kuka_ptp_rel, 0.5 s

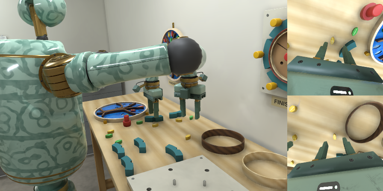R joints 109 50 -108 98 -113 95 2, 504 -275 100, 1 0 -100, 28 -96 0, 48. L joints 96 -3 -98 72 122 -99 92, 476 -70 65, 0 1 -100, 24 97 1, 48. Torso joints 326. Base. Camera -104 -859 416, 54 80 -26, 81 -58 -8

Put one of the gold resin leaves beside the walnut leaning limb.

R: PTP_REL {A1 0.36, A2 1.94, A3 -0.51, A4 -1.70, A5 0.18, A6 0.19, A7 -3.76}
L: PTP_REL {A1 -1.62, A2 -1.69, A3 -0.49, A4 -2.11, A5 -1.58, A6 1.00, A7 -0.63}
